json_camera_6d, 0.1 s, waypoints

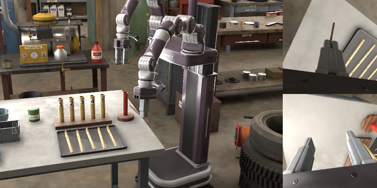R -107 -178 1966, -5 99 16, 60 16 -78, 61. L 10 91 1575, -7 99 12, -78 2 -63, 2. Camera 1584, 2 -93 -36
{"right": {"position": [-0.107, -0.178, 1.966], "rotation": [0.798, -0.061, 0.600, 0.602, 0.156, -0.783], "gripper": 0.061}, "left": {"position": [0.010, 0.091, 1.575], "rotation": [0.626, 0.138, -0.768, -0.777, 0.020, -0.630], "gripper": 0.002}}

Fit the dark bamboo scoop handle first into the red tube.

{"right": {"position": [-0.116, -0.235, 1.891], "rotation": [0.711, 0.033, 0.703, 0.703, 0.012, -0.711], "gripper": 0.050}, "left": {"position": [-0.008, -0.005, 1.602], "rotation": [0.711, 0.391, -0.585, -0.644, 0.027, -0.765], "gripper": 0.000}}
